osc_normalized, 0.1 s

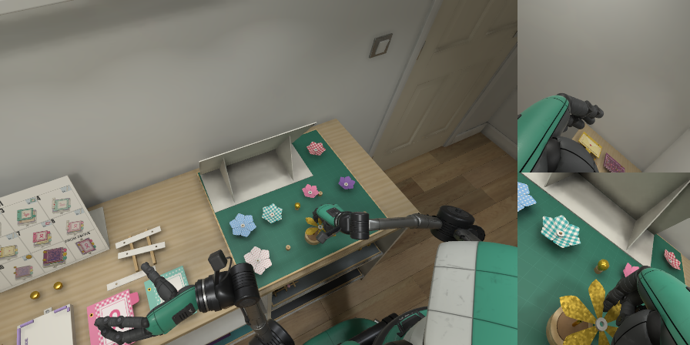R 468 -7 900, 2 5 -100, 100 -1 2, 26, tips 15 18 124, 15 75 125, 6 43 70, -10 41 63, -21 40 57. L 383 527 1247, 73 67 -14, 65 -74 -16, 96, tips 15 12 123, 21 -106 124, 4 -106 125, -13 -107 122, -28 -104 102. Base. Camera 141 350 1829, 54 -23 -81, -42 -91 -2

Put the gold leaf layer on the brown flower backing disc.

[0.000, 0.029, -0.016, -0.005, -0.002, -0.001, 0.76, 0.000, 0.000, 0.000, 0.000, 0.000, 0.000, 0.000, 0.000, 0.000, 0.000, 0.000, 0.000, 0.000, 0.000, 0.000, 0.000, 0.000, 0.000, 0.000, 0.000, 0.000, -1.00, 0.000, 0.000, 0.000, 0.000, 0.000, 0.000, 0.000, 0.000, 0.000, 0.000, 0.000, 0.000, 0.000, 0.000, 0.000, 0.000, 0.000, 0.000]
